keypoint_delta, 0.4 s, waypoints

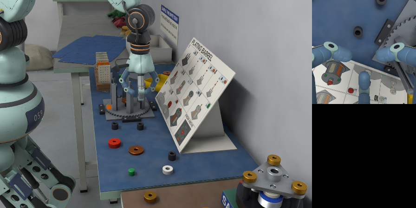R -39 442 998, 0 100 1, -11 -1 99, 37, tips 0 -26 133, 23 13 133, -23 14 133. Base. Camera 556, 1 43 90, 100 -3 0

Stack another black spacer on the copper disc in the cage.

R503599488505499502496500492t500500500i500500500m500500500 B500500500
